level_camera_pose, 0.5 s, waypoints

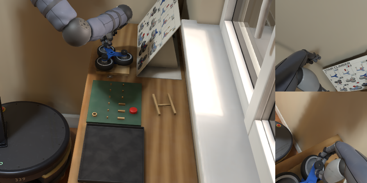R -57 980 1531, 0 100 -1, -47 1 88, 17, tips 14 31 124, 23 63 126, 7 63 124, -10 43 56, -22 41 51. L 101 503 1655, 0 100 0, -97 0 -24, 96, tips 15 12 123, 21 -106 124, 4 -106 125, -13 -107 122, -28 -104 102. Camera 1815, 5 63 78, 100 -8 0
R486745633500600499453501588017t500500500i500500500m500500500r500500500l500500500 L525626664500600500403500476096t500500500i500500500m500500500r500500500l500500500

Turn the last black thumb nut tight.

R486745633500600500461500592002t514530487i497483493m499488494
